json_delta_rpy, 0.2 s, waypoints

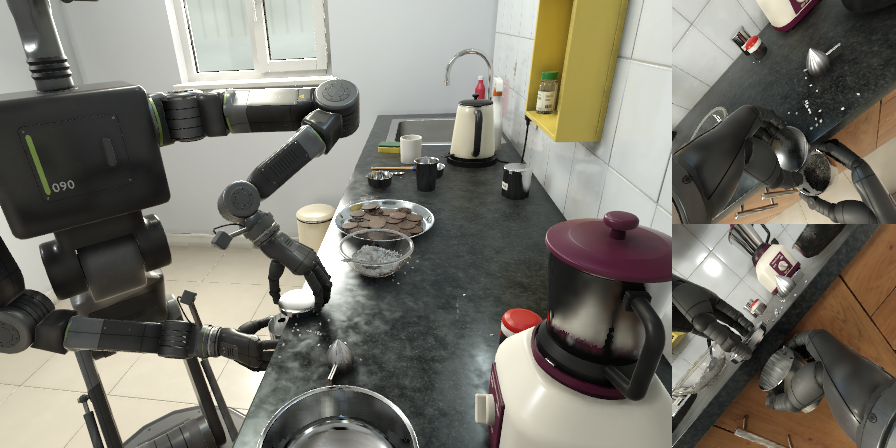R 330 253 853, 3 100 -9, 100 -3 0, 68, tips 15 6 124, 21 88 126, 4 89 125, -13 89 122, -28 89 109. L 354 270 927, 0 0 -100, -79 -62 0, 72, tips 15 -2 124, 22 -89 125, 4 -89 125, -13 -82 121, -28 -84 109. Camera 980 -40 1410, -76 50 -42, 57 82 -6

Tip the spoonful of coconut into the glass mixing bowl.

{"right": {"position": {"x": 0.0, "y": 0.0, "z": 0.5}, "grip": 0.56, "thumb": {"thumb_x": 0.3, "thumb_y": 21.6, "thumb_z": -1.7}, "index": {"index_x": -0.3, "index_y": -11.9, "index_z": 0.0}, "middle": {"middle_x": -0.1, "middle_y": -6.1, "middle_z": -0.2}, "ring": {"ring_x": 0.1, "ring_y": -3.3, "ring_z": 0.0}, "little": {"little_x": 0.0, "little_y": 0.1, "little_z": 0.3}}, "left": {"position": {"x": -15.7, "y": -15.8, "z": -0.5}, "rotation": {"roll": -0.5, "pitch": 0.2, "yaw": 3.2}, "grip": 0.59, "thumb": {"thumb_x": 1.4, "thumb_y": -31.3, "thumb_z": -2.2}, "index": {"index_x": -0.9, "index_y": 17.9, "index_z": -1.0}, "middle": {"middle_x": -0.4, "middle_y": 8.8, "middle_z": -0.7}, "ring": {"ring_x": 0.1, "ring_y": 3.4, "ring_z": -0.7}}}
